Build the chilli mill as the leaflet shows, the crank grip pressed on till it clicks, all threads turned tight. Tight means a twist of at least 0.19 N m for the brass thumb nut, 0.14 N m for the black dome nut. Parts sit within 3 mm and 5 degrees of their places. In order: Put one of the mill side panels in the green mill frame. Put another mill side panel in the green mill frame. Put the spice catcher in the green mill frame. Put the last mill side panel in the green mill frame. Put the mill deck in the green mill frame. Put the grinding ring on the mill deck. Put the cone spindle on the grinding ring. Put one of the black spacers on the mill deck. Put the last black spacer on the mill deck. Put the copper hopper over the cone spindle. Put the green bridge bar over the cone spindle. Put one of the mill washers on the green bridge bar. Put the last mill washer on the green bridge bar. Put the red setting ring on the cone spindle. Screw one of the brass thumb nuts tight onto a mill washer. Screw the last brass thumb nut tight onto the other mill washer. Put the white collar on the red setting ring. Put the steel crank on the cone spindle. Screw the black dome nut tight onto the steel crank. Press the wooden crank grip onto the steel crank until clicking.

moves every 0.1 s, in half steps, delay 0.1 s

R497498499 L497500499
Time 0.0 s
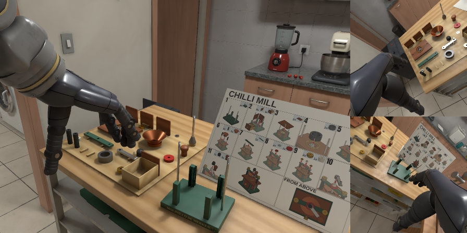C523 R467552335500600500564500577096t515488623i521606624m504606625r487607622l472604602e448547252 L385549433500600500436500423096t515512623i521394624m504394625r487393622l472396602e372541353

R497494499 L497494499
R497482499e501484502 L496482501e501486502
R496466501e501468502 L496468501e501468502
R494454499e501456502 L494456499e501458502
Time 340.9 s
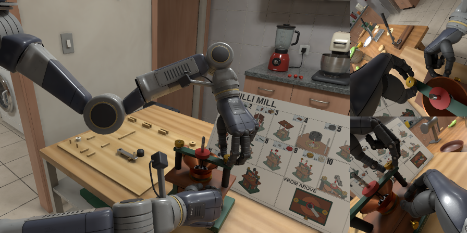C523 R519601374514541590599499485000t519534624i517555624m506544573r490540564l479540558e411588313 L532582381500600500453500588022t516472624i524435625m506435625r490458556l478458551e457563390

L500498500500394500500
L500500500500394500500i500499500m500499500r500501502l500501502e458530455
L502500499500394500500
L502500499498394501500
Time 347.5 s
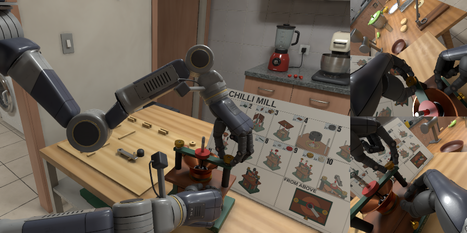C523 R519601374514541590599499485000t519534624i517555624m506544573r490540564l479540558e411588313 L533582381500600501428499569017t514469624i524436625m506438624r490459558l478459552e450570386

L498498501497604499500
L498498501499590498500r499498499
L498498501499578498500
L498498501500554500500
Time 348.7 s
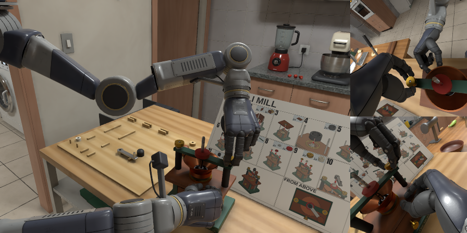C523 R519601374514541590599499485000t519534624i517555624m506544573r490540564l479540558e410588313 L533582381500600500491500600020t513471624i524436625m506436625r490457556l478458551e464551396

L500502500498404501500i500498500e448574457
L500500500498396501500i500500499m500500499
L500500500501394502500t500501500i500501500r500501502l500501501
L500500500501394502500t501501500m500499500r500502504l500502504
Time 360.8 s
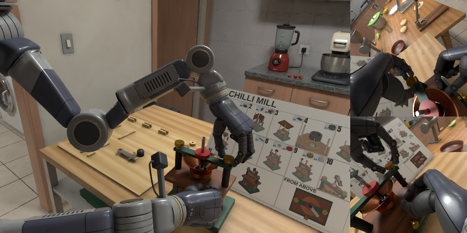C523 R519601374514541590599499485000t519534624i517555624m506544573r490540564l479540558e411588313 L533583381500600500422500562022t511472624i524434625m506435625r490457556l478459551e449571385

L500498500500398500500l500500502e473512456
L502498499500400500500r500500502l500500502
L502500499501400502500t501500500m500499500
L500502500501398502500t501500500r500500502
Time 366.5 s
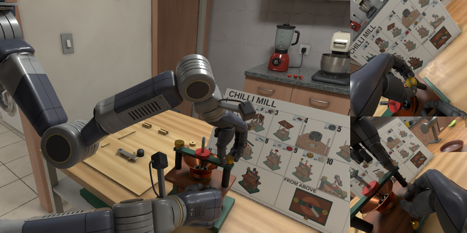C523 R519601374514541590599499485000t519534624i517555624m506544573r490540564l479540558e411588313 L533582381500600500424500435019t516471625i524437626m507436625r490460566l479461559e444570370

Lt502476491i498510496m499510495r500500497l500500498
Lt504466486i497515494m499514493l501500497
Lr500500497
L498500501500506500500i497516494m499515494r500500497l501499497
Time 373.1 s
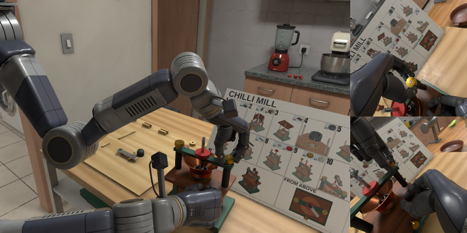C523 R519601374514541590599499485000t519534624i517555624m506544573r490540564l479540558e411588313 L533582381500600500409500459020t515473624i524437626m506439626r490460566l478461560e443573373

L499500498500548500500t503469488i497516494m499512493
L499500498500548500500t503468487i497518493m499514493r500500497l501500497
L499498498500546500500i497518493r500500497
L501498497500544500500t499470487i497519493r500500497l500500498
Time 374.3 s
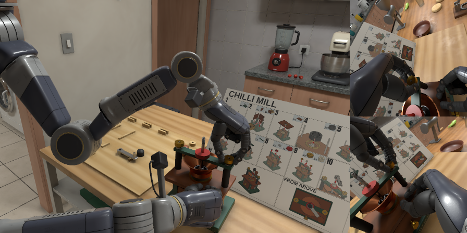C523 R519601374514541590599499485000t519534624i517555624m506544573r490540564l479540558e411588313 L533583381500600500401500514013t522468624i524437626m506442624r490459557l478459553e444574379

L500500500500500500500
Lt490470487i497519493m500510496r499499499
hold
hold
Lt493471487i496517493m499510495r500499500
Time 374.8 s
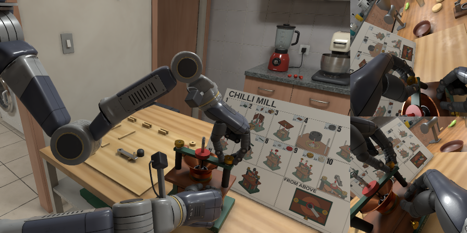C523 R519601374514541590599499485000t519534624i517555624m506544573r490540564l479540558e411588313 L533583381500600500401500514013t521468624i525438626m506442624r490458556l478459551e444574379

Lt494486496i498508498m500505498
Lt501500500i500499500m501500500r500501500
Lt500502500i500498500m501498500r500501500
Lt500502500i500497500m500497500
Lt498503500i500497500m500496500
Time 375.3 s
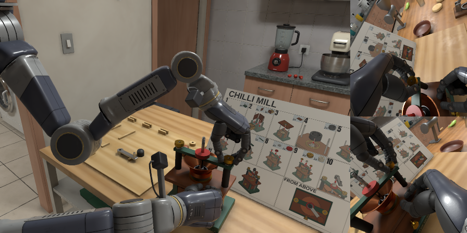C523 R519601374514541590599499485000t519534624i517555624m506544573r490540564l479540558e411588313 L533582381500600500401500514017t522470624i526436626m506441625r490458556l478459551e444574379

L499500498t497506500i500493500m500490501r500501502l500501501
Lt495506500i499495500m500489501r500501504l500501503
Lt496503500m500493500l501503504
Lt497501500i499500500m500498500r500500506l501501505
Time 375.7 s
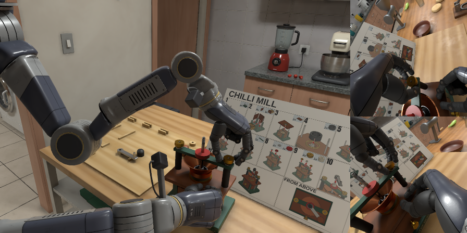C523 R519601374514541590599499485000t519534624i517555624m506544573r490540564l479540558e411588313 L533583381500600500401500514027t520475624i525431626m506434625r490459557l478459551e444574379

hold
Lt499500500r500500504l501500503
Ll500500502
Lr500500502l500500502
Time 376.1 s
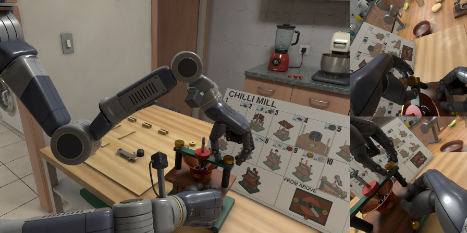C523 R519601374514541590599499485000t519534624i517555624m506544573r490540564l479540558e411588313 L533583381500600500401500514032t516477624i524430626m506430625r490460564l479461558e444574379

Lt499499500
Li499501499m500501500
L499500498500492500500t500497500i499503500
L499498494501480502500t500493499i499505499m500503499r500500498l501500499
L499498491501472502500t500497500i500501500m500501500r500501500l501500500
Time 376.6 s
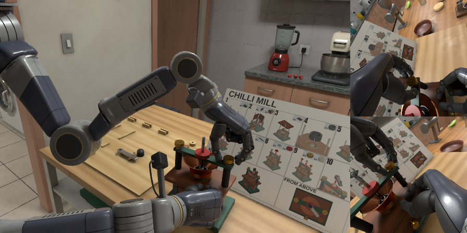C523 R519601374514541590599499485000t519534624i517555624m506544573r490540564l479540558e411588313 L533583381500600500400500510029t515475624i523432626m506431625r490459566l478461559e444574379

L500498496500468500500t500502500i500499500r500500501l500500501
L499500498500468500500r500500501l500500501
L499500498500468500500
L499500498500468500500t500501500
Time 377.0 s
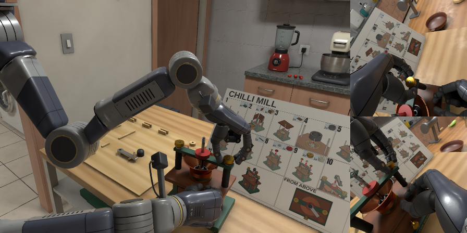C523 R519601374514541590599499485000t519534624i517555624m506544573r490540564l479540558e411588313 L532582380499600500401500486028t515475624i523432625m506431625r490460566l479461560e443574376

L499500498500470500500
L500500500500470500500
L500500500500468500500
L500498500500468500500
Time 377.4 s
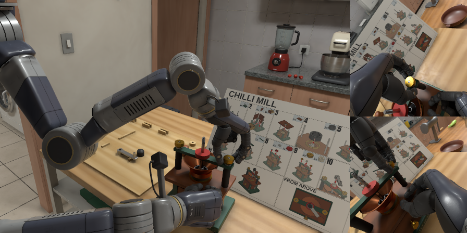C523 R519601374514541590599499485000t519534624i517555624m506544573r490540564l479540558e411588313 L532582380500600500407500462029t515475624i523432625m506431625r490460566l479461560e443573374

L500500500501470502500
L498500501501478502500
hold
hold
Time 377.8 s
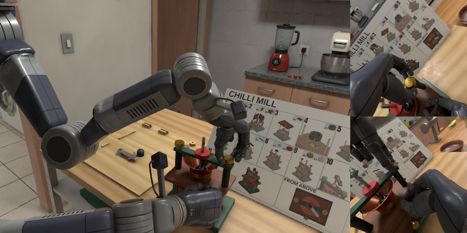C523 R519601374514541590599499485000t519534624i517555624m506544573r490540564l479540558e411588313 L532582380499600500416500445029t515475624i523432625m506431625r490460566l479461560e444571371

L500502500500500500500
hold
L498500501
L498500504499500498500
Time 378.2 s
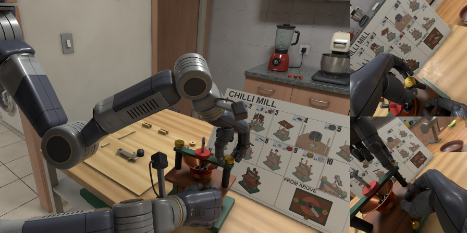C523 R519601374514541590599499485000t519534624i517555624m506544573r490540564l479540558e411588313 L533582380499600500416500445029t515475624i523432625m506431625r490460566l479461560e444571371

L499502506499498498500
hold
L499500503
Lt500496500i500505500m500505500
hold
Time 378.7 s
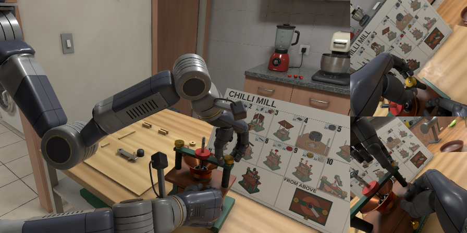C523 R519601374514541590599499485000t519534624i517555624m506544573r490540564l479540558e411588313 L532583380500600500417500444029t515475624i523432625m506431625r490460566l479461560e444572371

Lt500496500i500505500m500505500
Lt500496500i500505500m500505500
Li500501500m500505500
Lt500499500i500502500m500501500
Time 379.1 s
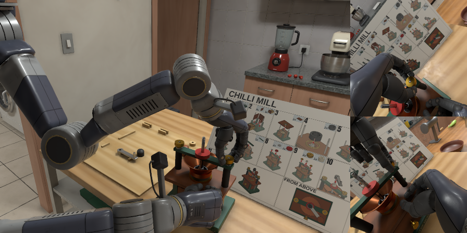C523 R519601374514541590599499485000t519534624i517555624m506544573r490540564l479540558e411588313 L532583381500600500417500444019t515472624i524437626m506438626r490460566l479461560e444572371

Lt501487496i499507497m500506497r500500498l500500499
Lt502474491i498514495m500511494r500500497l500500497
Lt503472489i498515494m499513493r500500497l501500497
L500500500500502500500t503472489i498515495m499514494r500500497
L500500500500508500500t504476491i498513495m499512495r500500497l501499498
L500498500500524500500t504478492i498513496m500511496r500500497l501499498
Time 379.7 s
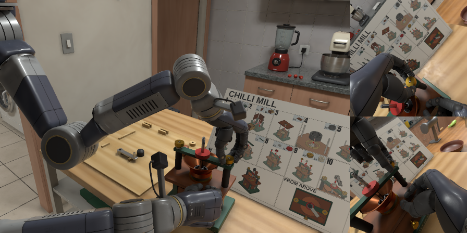C523 R519601374514541590599499485000t519534624i517555624m506544573r490540564l479540558e411588313 L532583381500600500417500445015t514469624i524438625m506439625r490460563l479461557e444572372

L500498500502540499500r500500497l500500498
L499500498501546497500m500510496r500500497l500500498
L501500497499546498500t501476491i497514495l500500498
L501498497500548500500t500473489i497517494m500510495r500499498l500499498
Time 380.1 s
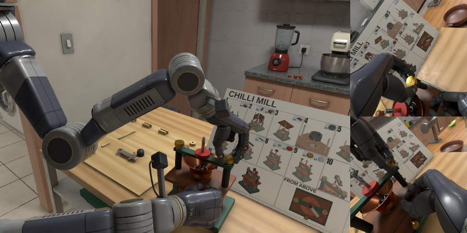C523 R519601374514541590599499485000t519534624i517555624m506544573r490540564l479540558e411588313 L532583381500600501407500464015t517469624i525438626m506440625r490460560l479460554e442574375

L501498497500548500500t500470487i496518493m500511494l500499498
L501498497500546500500t498469487i496519493m500512494r500499498
L500498496500542500500r499499499l500499499e510496508
L500498496500526500500t495470487i497520492m500510495
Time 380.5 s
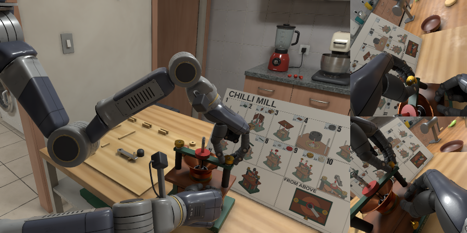C523 R519601374514541590599499485000t519534624i517555624m506544573r490540564l479540558e411588313 L532583381500600501400500503013t522468624i524437626m506442624r490459557l478459552e443575379

hold
Lt491471487m500508496r500498499
hold
L499500498500500500500
Lt490471487
hold
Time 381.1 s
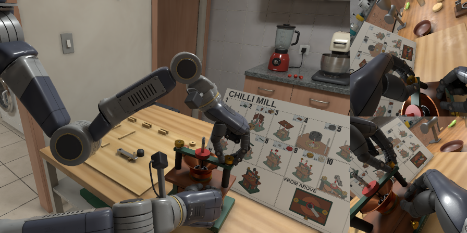C523 R519601374514541590599499485000t519534624i517555624m506544573r490540564l479540558e411588313 L533583381501600500401501513012t523467624i524437626m506443624r490457556l478458551e444575379

Lt488471487
L500500500500500500500
hold
Lt488471486
hold
Lt493473488i497518493m500507496
Lt495487496i499508498m500503499
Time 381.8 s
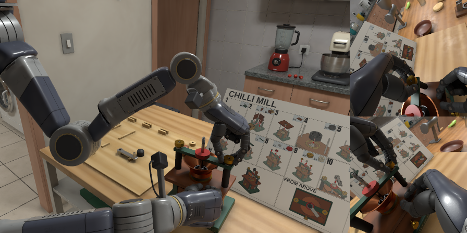C523 R519601374514541590599499485000t519534624i517555624m506544573r490540564l479540558e411588313 L532583381501600500401501513013t520468624i524437626m506443624r490457556l478458551e444575379

Lt502500500i500499500m500499500
Lt501501500i499498500m500498500
Lt500502500i499497500m500497500
Lt499503500i500497500m500496500
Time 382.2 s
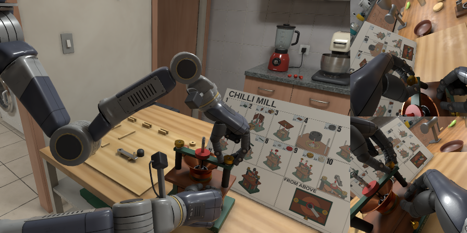C523 R519601374514541590599499485000t519534624i517555624m506544573r490540564l479540558e411588313 L533583381501600500401501513017t522470624i525435626m505442624r490457556l478458551e444575379

Lt497507500i500494500m500490501r500501502l500501501
Lt495507500i500496499m501488501r500502506l500501503
Lt495504500r500501504l500501503
Lt496500500m501497500r500503504l501501506
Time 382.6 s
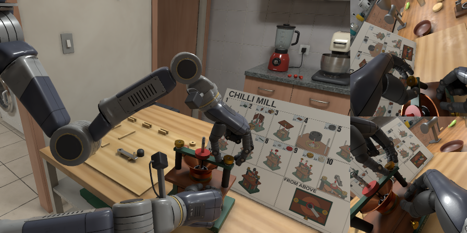C523 R519601374514541590599499485000t519534624i517555624m506544573r490540564l479540558e411588313 L533583381501600501401501513031t519477624i524430625m506431625r490458560l478459553e444575379

Li499500500m500501500r500502504l500500503
Ll500500503
Lt499500500l500500502
Lr500500502
hold
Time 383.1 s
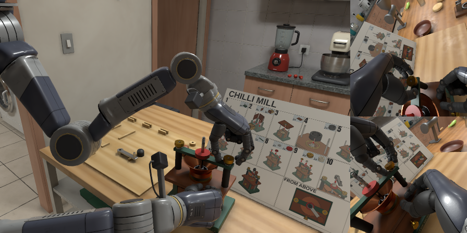C523 R519601374514541590599499485000t519534624i517555624m506544573r490540564l479540558e411588313 L533583381501600501401501513031t516476624i524430625m506430625r490461564l478460557e444575379

Lt500499500i500501500m500501500r500499502l501501501
L499498498498492501500t500497500r500499501
L499498494498478501500t500500501
L499498491498470501500t500496500i500502500m500502500
L500498496498466501500t500501500i500501500m500500501
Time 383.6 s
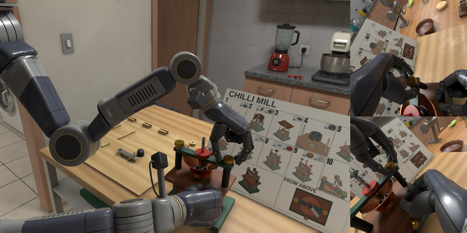C523 R519601374514541590599499485000t519534624i517555624m506544573r490540564l479540558e411588313 L533583381500600500400500506029t515475624i523431625m506431625r490460566l479461559e443575378

L499498498501466502500
L499500498501466502500m500499500
L499500498500466500500
L499498498500466500500
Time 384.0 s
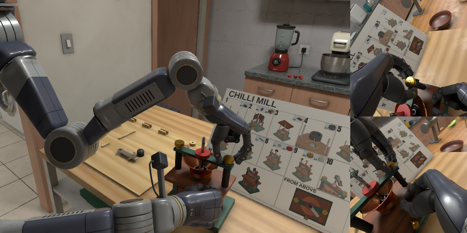C523 R519601374514541590599499485000t519534624i517555624m506544573r490540564l479540558e411588313 L532582380499600499402499480029t515475624i523432625m506431626r490460566l479461559e443574375

L499498498500468500500
L500500500500468500500
L498500501500476500500
hold
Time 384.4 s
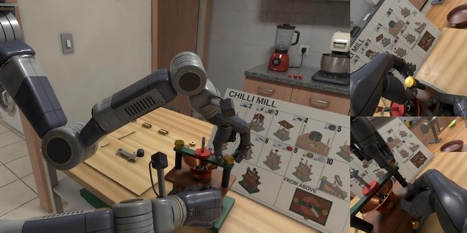C523 R519601374514541590599499485000t519534624i517555624m506544573r490540564l479540558e411588313 L532582380500600499411500455029t515475624i523432625m506431625r490460566l479461559e443573372

hold
hold
L501502506503500501500
L502502508t500496500i500503500m500504500
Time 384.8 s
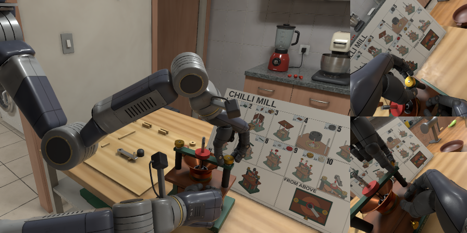C523 R519601374514541590599499485000t519534624i517555624m506544573r490540564l479540558e411588313 L532582380500600499413500451029t515475624i523432625m506431625r490460566l479461559e443572372

L501502506t500495500i500504500m500505500
Lt500495500i500504500m500505500
Lt500501500i500504500m500505500
Lt500501500i500504500m500505500
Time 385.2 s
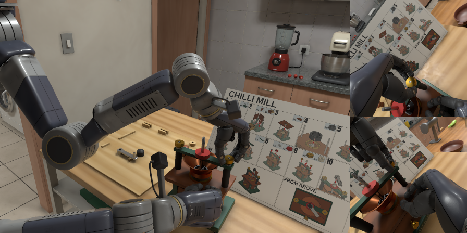C523 R519601374514541590599499485000t519534624i517555624m506544573r490540564l479540558e411588313 L533583381500600500413500451021t515472625i523436625m506436625r490460566l479461559e443572372

Li500504500m500505500
Lt500499500i500501500m500501500
Lt501483496i499507498m500507497r500500498l500500499
L497500499t503468488i498514495m499514493r500500497l500500497
Lt505459480i497520491m499520489
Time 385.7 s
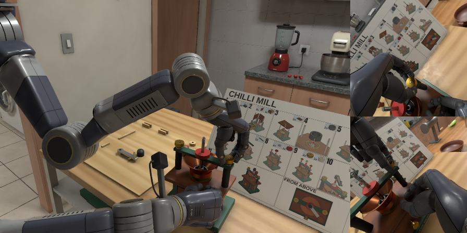C523 R519601374514541590599499485000t519534624i517555624m506544573r490540564l479540558e411588313 L533583381500600500413500451017t515471624i524439625m506440625r490460565l479461559e444572372

Li497520491r500500497l501500497
Lt506461480i496522490m501520489r500500497
L502498499500506500500i495524490m503510495l501499498
L503498498500524500500i495525489r500500497l500499498
